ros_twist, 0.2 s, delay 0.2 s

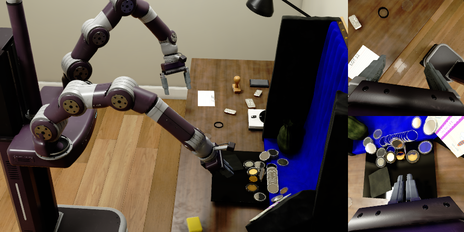R 678 -182 93, 55 23 -80, 14 -97 -19, 9. L 458 314 113, 22 -37 -90, -87 -49 -1, 94. Camera 616 -1514 1285, -8 81 -58, 100 9 -1

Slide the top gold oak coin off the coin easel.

right_twist: {linear: {x: 0.066, y: 0.037, z: -0.023}, angular: {x: -0.21, y: -0.22, z: 0.21}}
right_gripper: {position: 0.010}
left_twist: {linear: {x: 0.000, y: 0.000, z: 0.000}, angular: {x: 0.00, y: 0.00, z: 0.00}}
left_gripper: {position: 0.094}
